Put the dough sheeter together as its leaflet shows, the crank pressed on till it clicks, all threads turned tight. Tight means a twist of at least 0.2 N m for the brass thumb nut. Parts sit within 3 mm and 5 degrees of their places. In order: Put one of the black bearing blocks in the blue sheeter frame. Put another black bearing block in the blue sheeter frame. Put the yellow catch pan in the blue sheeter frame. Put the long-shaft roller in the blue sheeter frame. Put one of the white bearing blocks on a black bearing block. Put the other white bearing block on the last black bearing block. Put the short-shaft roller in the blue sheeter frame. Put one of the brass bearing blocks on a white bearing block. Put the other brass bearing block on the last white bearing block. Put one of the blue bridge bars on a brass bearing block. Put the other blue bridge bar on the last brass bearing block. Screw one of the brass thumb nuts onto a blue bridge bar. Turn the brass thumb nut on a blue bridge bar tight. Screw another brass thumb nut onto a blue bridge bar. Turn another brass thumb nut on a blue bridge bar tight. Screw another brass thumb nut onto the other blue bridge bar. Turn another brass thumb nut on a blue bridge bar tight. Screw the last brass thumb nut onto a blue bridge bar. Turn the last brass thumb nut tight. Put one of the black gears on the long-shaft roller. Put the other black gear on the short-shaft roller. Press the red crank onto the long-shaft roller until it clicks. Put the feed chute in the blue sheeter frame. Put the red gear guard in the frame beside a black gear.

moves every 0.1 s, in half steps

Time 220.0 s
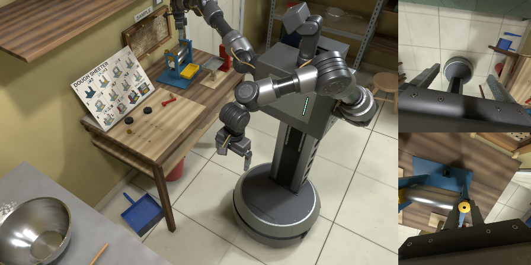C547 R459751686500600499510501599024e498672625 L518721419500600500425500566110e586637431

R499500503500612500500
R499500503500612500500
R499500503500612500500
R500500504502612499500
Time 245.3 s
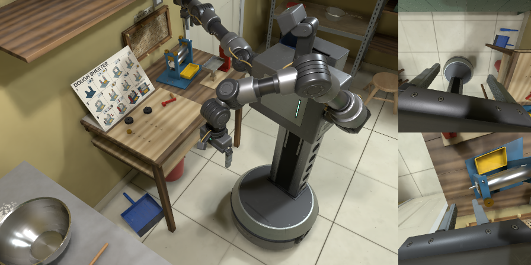C547 R476741698500600500443499418036e494687631 L500721426500600500434500575110e572637428

B522499444
B517499455
R501498499 B510499473
R501498499 B507500491
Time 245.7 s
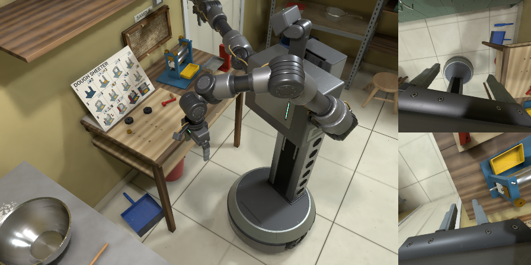C547 R492741707499600499434499425036e505687639 L486721434500600500443500582110e555637428

R499498499 L504498496 B514500505
B527500512
B541500514
B551500518
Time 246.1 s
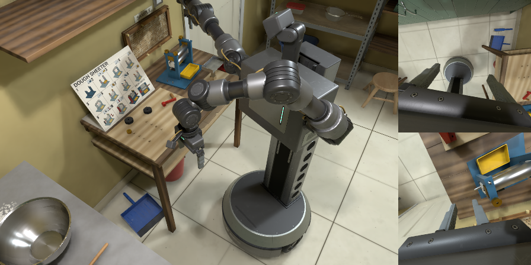C547 R474741695499600499437499423036e492687630 L478720422500600500440500580110e548637421

B556501520
B555501520
R506498500 B550500517
B541500514
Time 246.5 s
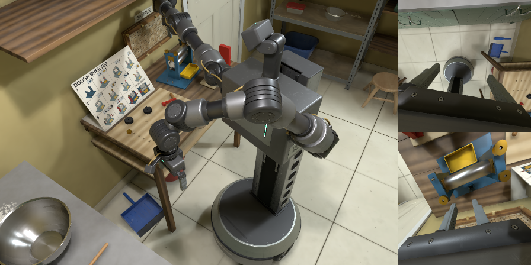C547 R445740674500600500441500419036e467687610 L464721401500600500436500577110e534637404

B527500511
B512500506
hold
L509494508
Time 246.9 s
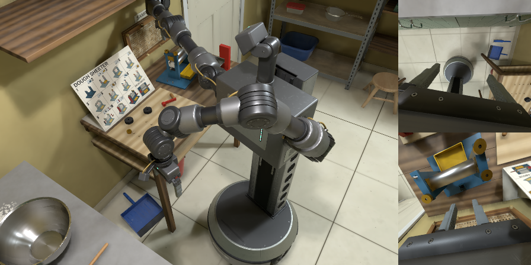C547 R439741669500600500442500418036e459687603 L462721397500600500435500576110e530637399

hold
hold
hold
hold
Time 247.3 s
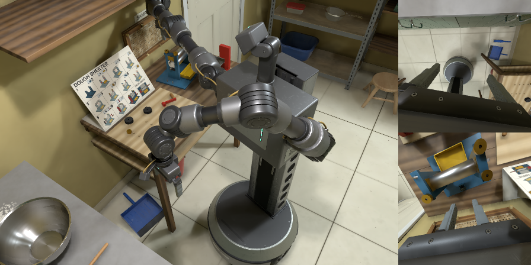C547 R438741669500600500442500418036e459687603 L461721397500600500435500576110e530637399

hold
hold
hold
hold
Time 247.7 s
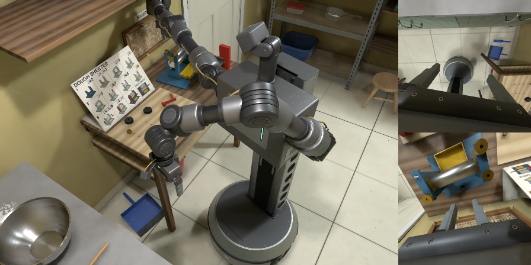C547 R439741669500600500442499418036e459687603 L462721397500600500435500576110e531637399

R486492480499484498506
R473486458498466494500
R459480435496450493500
R449478420495440491500e462456461
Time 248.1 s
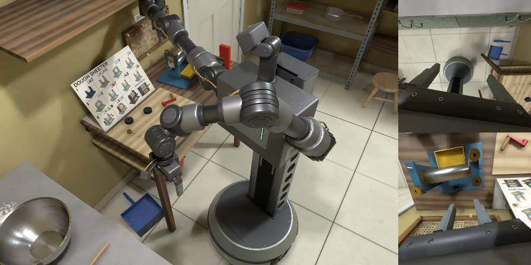C547 R432738660504600499466500406042e454685599 L462721397500600500435500576110e531637399

R442476413495434491500e478428458
R443476410495432491500e500410463
R443476407495430494500e520402468
R442478405496430495500e521408466
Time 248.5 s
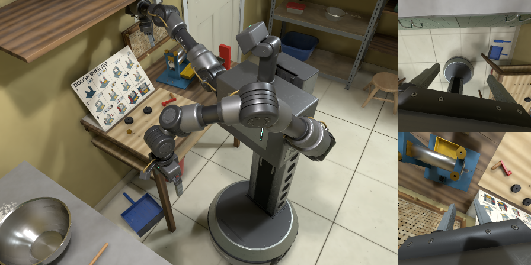C547 R420733641510599499514498401042e453667592 L462721397500600500435500576110e530637399

R440484404496432495500e514422457
R438490398497430497500e505434456
R440498394497432497500e502452462
R444500393496432498500e497462466
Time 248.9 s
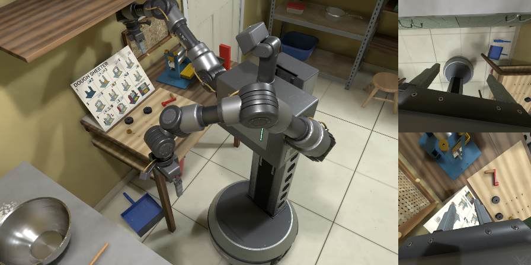C547 R408732620513599504560496420042e454654583 L462721397500600500435500576110e531637399

R449504389494432499500e494470468
R453508388496432501500e495476473
R455516384496432501500e492484475
R458524381496434501500
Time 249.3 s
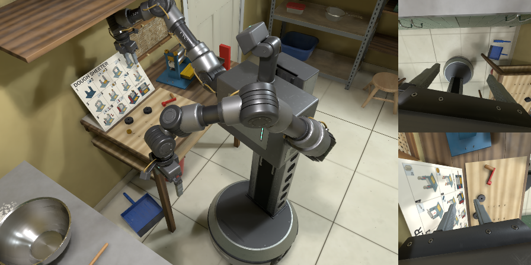C547 R398734595510599508591494460042e452648576 L462721397500600500435500576110e531637399

R466540382493436501500
R473554384493438501500
R480568386493440501500
R484574391493444504500
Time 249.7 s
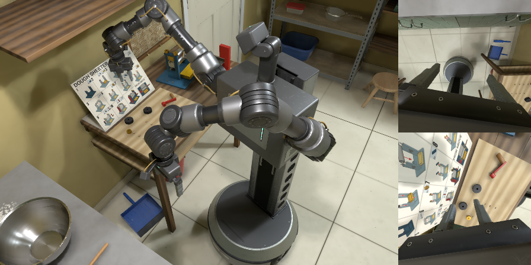C547 R393746571507599508600493504042e447650572 L462721397500600500435500576110e531637399

R490580394493446504500
R492584397491448502500
R493586399491450502500
R495590400493450504500
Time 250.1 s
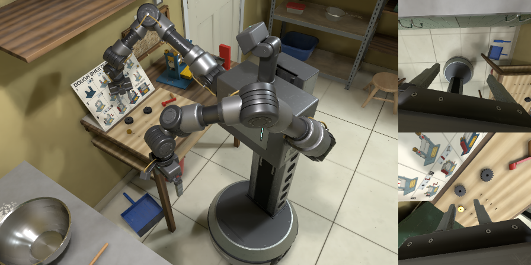C547 R391764549502600505591496541042e438657569 L462721397500600500435500576110e531637399

R499590405493452504500e448542463
R499584412491456502500
R499566430493466501500
R500546453496478501500
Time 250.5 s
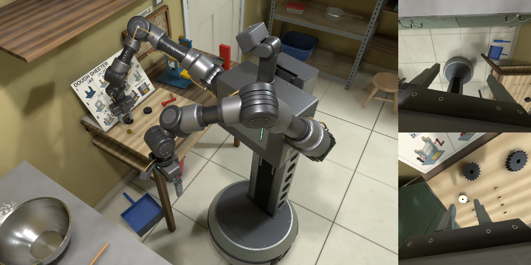C547 R391780533501600501576499565042e428665560 L462721397500600500435500576110e531637399

R499524477497490503500
hold
hold
hold
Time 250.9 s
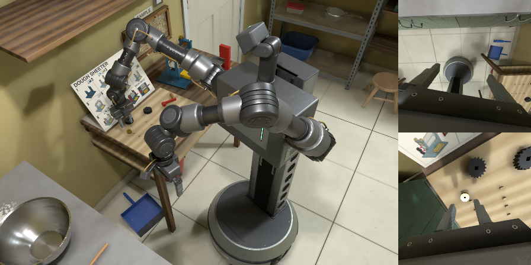C547 R391782531500600500574500567042e426667559 L462721397500600500435500576110e531637399

hold
hold
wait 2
R498500501
hold
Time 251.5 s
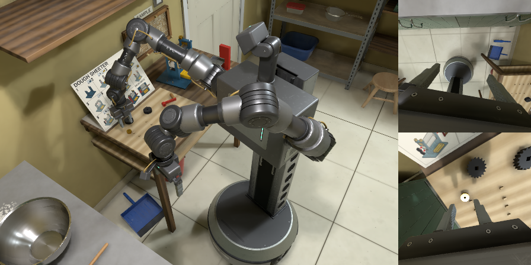C547 R391782531500600500574500567042e426667559 L462721397500600500435500576110e531637399

R500502500
hold
hold
R504514499500514500500
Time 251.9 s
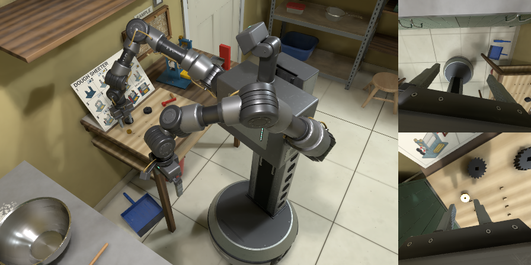C547 R391782531500600500574500567042e426668559 L462721397500600500435500576110e531637399

R506530498500526500500
R503546497500522500500
R500554500500512500500
R500552500
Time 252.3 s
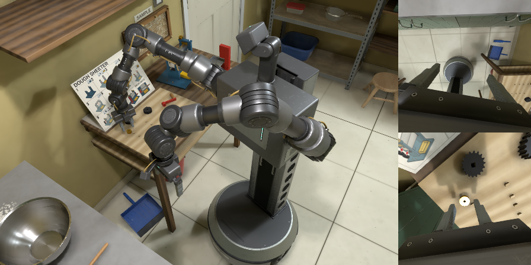C547 R391791531500600500583500556042e423674558 L462721397500600500435500576110e531637399

R500544500
R502524499
R503508500
hold
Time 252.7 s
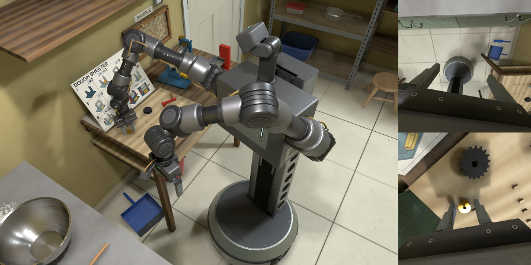C547 R391797531500600500583500556042e421678557 L462721397500600500435500576110e531637399

R500498500500500500460
R500498500500500500460
R500500500500500500460
hold
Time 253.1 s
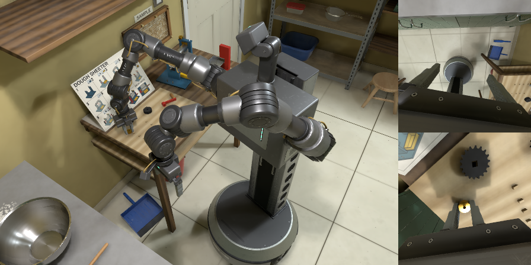C547 R391797531500600500583500556024e421678557 L462721397500600500435500576110e531637399

hold
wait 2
R500472500
R501442504
R501422520503496500500
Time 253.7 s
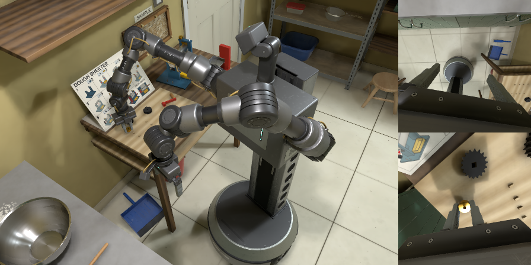C547 R391791531500600500583500556024e423674559 L462721397500600500435500576110e531637399

R503420544504490499500
R503430578504484499500e544450537
R501444611507478499500
R504452630510476499500
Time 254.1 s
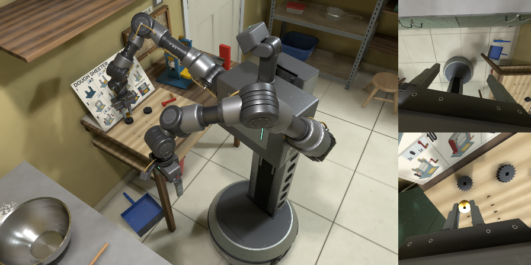C547 R391776546500600503576498565024e432664567 L462721397500600500435500576110e530637399

R508456634510474499500
R513456630509474498500
R518454631507474499500
R525454630506474498500e549462521
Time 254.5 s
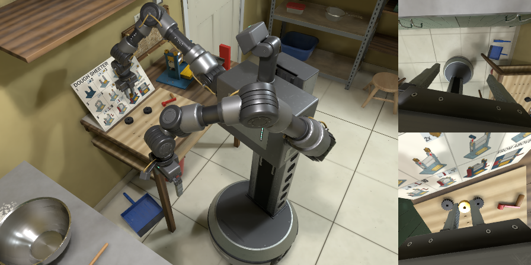C547 R394767574499600508563494578024e443657575 L462721397500600500435500576110e531637399

R533456626506476498500e547464516
R538456627504476499500e545470517
R546458623503476497500
R552456621502476496500
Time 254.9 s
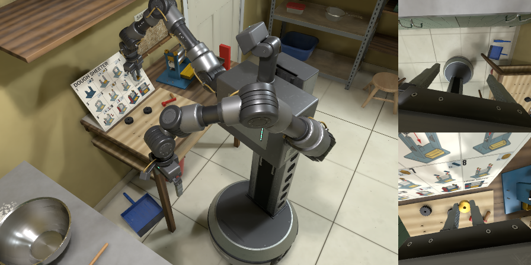C547 R402758601499599511548491588024e453650579 L462721397500600500435500576110e531637399

R556460617500476497500
R563462616500474497500
R569466614500474497500
R574468610499476498500
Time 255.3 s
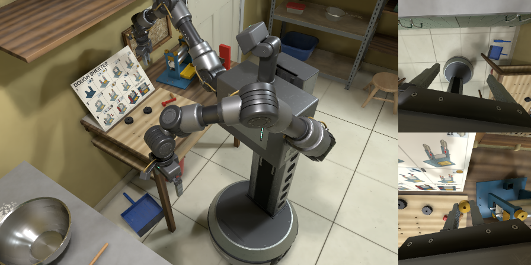C547 R414750625499599510531491595024e463648584 L462721397500600500435500576110e531637399

R581470607497474497500
R589472603497472497500
R592476598497472497500
R595480592496472498500
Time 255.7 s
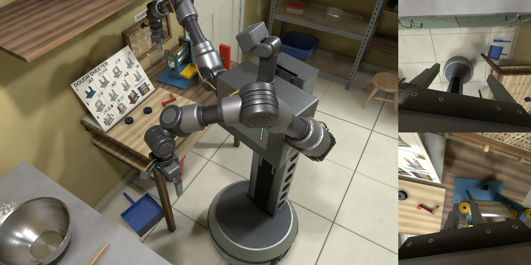C547 R432745647499600507511493599024e471649590 L462721397500600500435500576110e531637399

R600482591496470498500
R602486587496468498500
R607488585496468498500
R605490579496468498500
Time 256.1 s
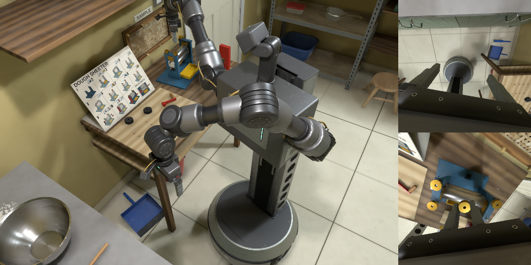C547 R454742666499600503488497599024e480655598 L462721397500600500435500576110e531637399

R597492573495470497500
R579494557497476497500
R555496538499484498500
R529496520499492498500
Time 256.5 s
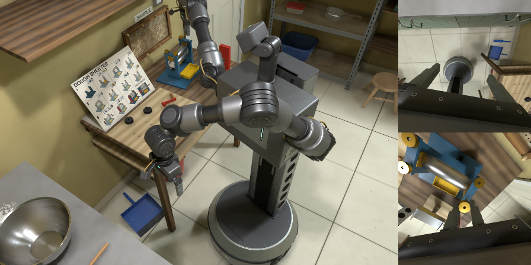C547 R471741678499600500470500596024e487663605 L462721397500600500435500576110e531637399

hold
hold
hold
hold
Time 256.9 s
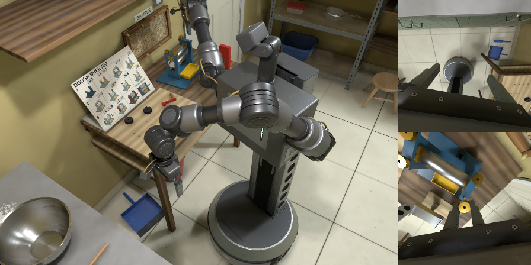C547 R472740679500600500469500595024e487665606 L462721397500600500435500576110e531637399

R499516498
R497532500
R497538500502500499500
R498530501
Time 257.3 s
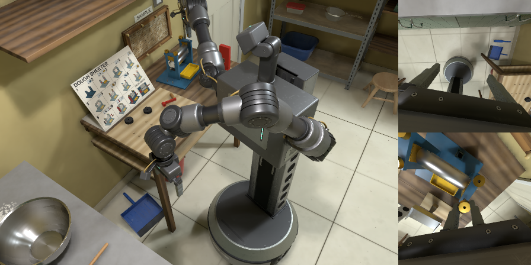C547 R471746679500600500469500595024e487667607 L462721397500600500435500576110e531637399

R499516498
hold
hold
hold
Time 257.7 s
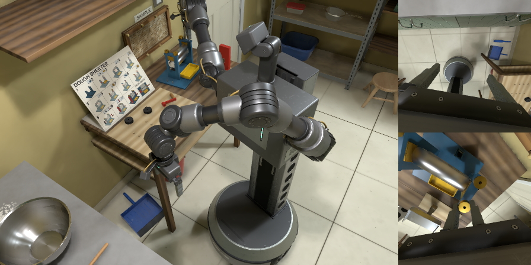C547 R471748679501600501470500595024e486667607 L462721397500600500435500576110e531637399

hold
R500502500
R501506502
R503508500
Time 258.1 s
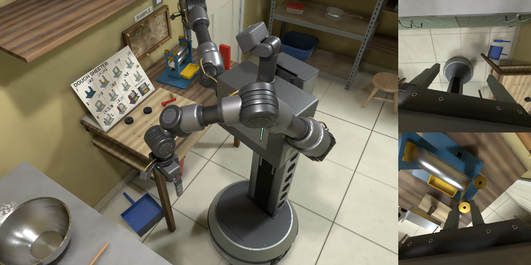C547 R471749679500600500470500595024e486668607 L462721397500600500435500576110e531637399

R502508499
R500508500
R500508500
R500506500
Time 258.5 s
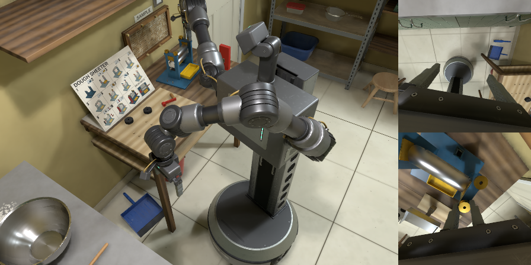C547 R471750679501600500470500595024e486669608 L462721397500600500435500576110e531637399

R499504498498500501500
hold
hold
R500500500500546500500
R500500500500592500500
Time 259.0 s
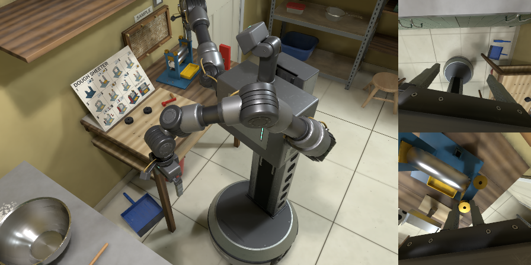C547 R471751679501600500481500598024e486669608 L462721397500600500435500576110e531637399

R500500500501612502500
R499500498501614502500
R500500500501614502500
R500500500501614502500
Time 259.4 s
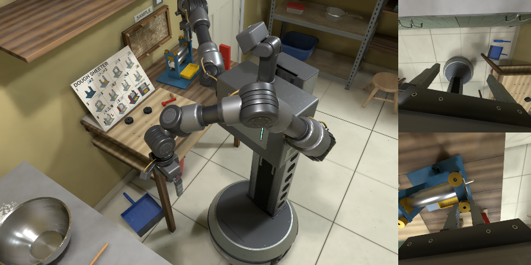C547 R471751679501600500560500580024e487671609 L462721397500600500435500576110e531637399

R500500500501612502500
R500500500501614502500
R500500500500614500500
R500500500500614500500e482540510
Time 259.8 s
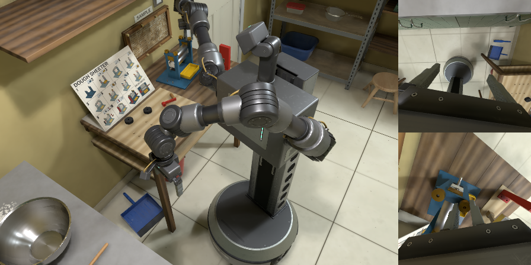C547 R471751679500600499600500509024e486676610 L462721397500600500435500576110e531637399

R500500500503612500500
R500500500502614499500
R500500500500612500500
R500500500503612500500
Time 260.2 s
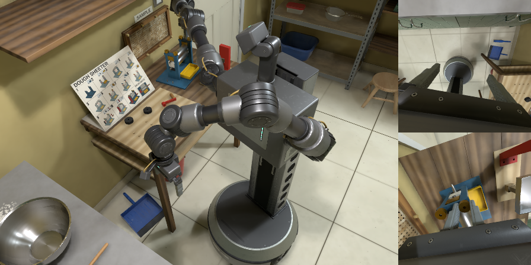C547 R471751679500600500575500433024e481684612 L462721397500600500435500576110e531637399

R500500500502614499500e488518502
R500500500500616500500e498504501
R502500499501614502500e503500500
R502500499500612500500e500500500
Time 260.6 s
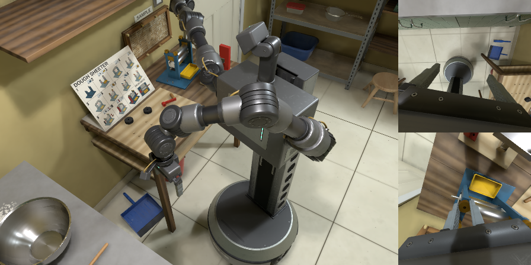C547 R471751679500600500500500400024e480686612 L462721397500600500435500576110e531637399

R502500499500612500500e502496499
R502500499500614500500e503498500
R500500497500616500500e500500500
R500500497500600500510e500500500
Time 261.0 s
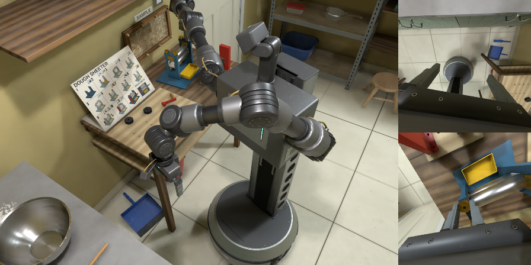C547 R471751680500600500427500432024e480686612 L462721397500600500435500576110e531637399

R500500497500524500509
R502500499500440500500
R500498500500394500500
R500498500500384500500
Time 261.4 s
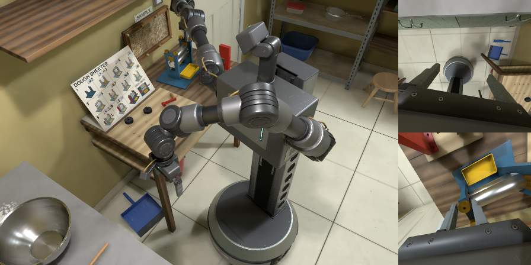C547 R471751679500600500442500418033e483682611 L462721397500600500435500576110e530637399

R500498500500386500500
R500498500500388500500
R500498500500388500500
R501498502500388500500
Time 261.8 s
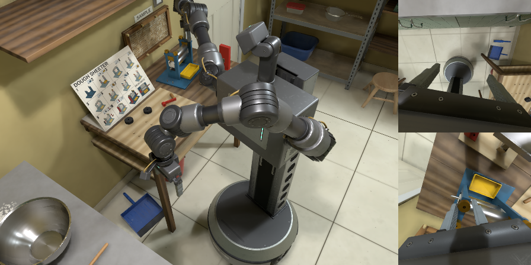C547 R471751679501600500522500402033e486675610 L462721397500600500435500576110e531637399

R500500500500388500500
R502500499500388500500
R502498499500388500500
R501498502498390501500
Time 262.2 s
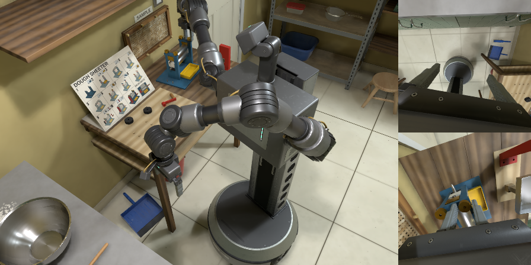C547 R471751679501600500587499450033e487670608 L462721397500600500435500576110e531637399

R501500502498390501500
R500500500500388500500
R500500500501388502500
R500500500498388501500
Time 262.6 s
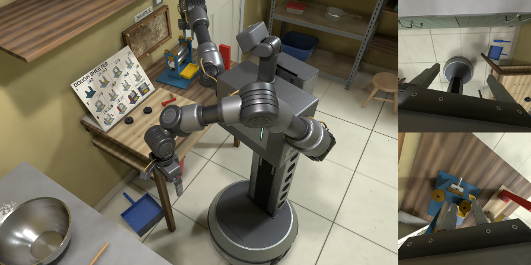C547 R471751679501600500596499529033e486669608 L462721397500600500435500576110e531637399

R502498499498390501500
R500498500500388500500
R500500500500388500500e504496499
R500500500500388500500
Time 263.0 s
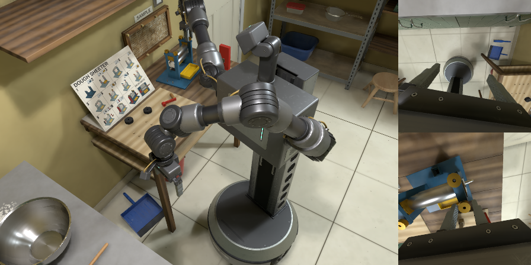C547 R471751680501600500546499589033e486669608 L462721397500600500435500576110e530637399

R502500496497382500500
R502498499500384500500
R500500500500388500500e502498499
R502500499500388500500
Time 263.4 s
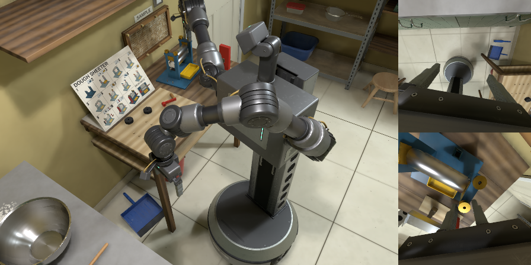C547 R471751680500600500465500594033e486669608 L462721397500600500435500576110e530636399

R500498497499386498500
R500498500499388498500e500502500
R500500500500390500500
R500500497498400501483
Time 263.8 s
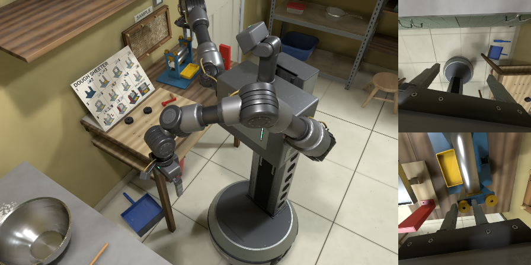C547 R471751679500600500408500538033e486669608 L462721397500600500435500576110e530636399

R503498500500476500500
R500500500500562500500
R500500500500606500500
R499500498500614500500
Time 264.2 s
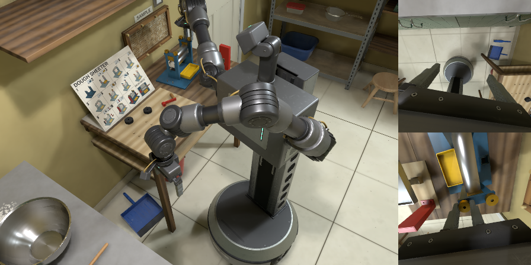C547 R471751679500600500418500557024e486669608 L462721397500600500435500576110e530636399

R500500500500614500500
R500500500500612500500
R500500500501612502500
R500500500501614502500
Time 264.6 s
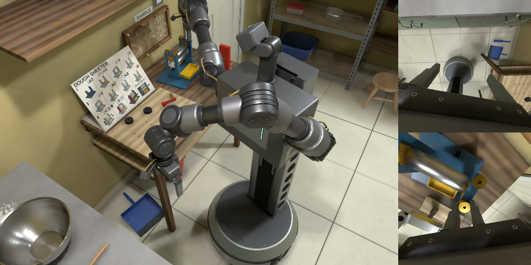C547 R471751679500600500485500599024e487670609 L462721397500600500435500576110e530636399

R499500498500614500500
R500500500502612499500
R500500500502614499500
R500500500501612502500
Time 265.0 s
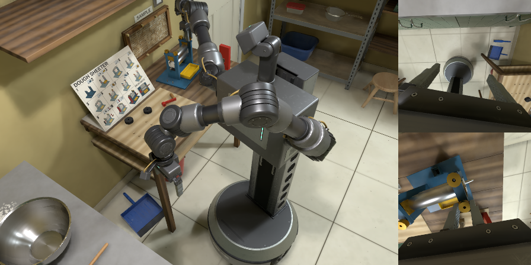C547 R471751679500600500563500578024e486674610 L462721397500600500435500576110e530636399

R500500500503612500500
R500500500502612499500
R500500500500614500500e477540506
R500500500502614499500
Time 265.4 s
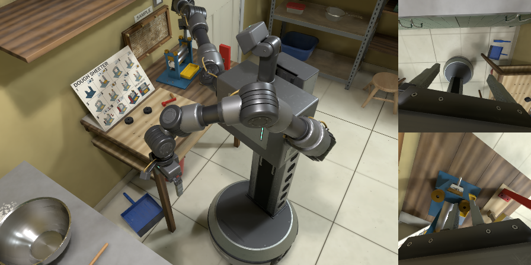C547 R471751679500600500600500506024e483681611 L462721397500600500435500576110e530637399

R500500500502612499500
R500500500502612499500e483524501
R500500500502612499500e493510501
R500500500501612502500e497506500
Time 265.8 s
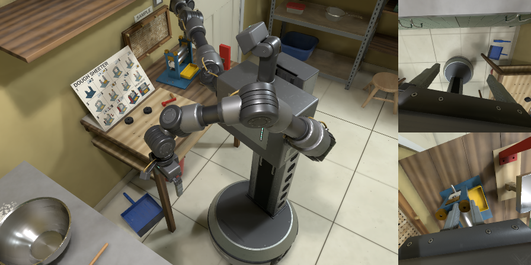C547 R471751679500600500572500431024e480686612 L462721397500600500435500576110e531637399

R500500500500612500500e500500500
R500500500500612500500e500500500
R500502500500614500500e499500498
R500502500500614500500e499500498
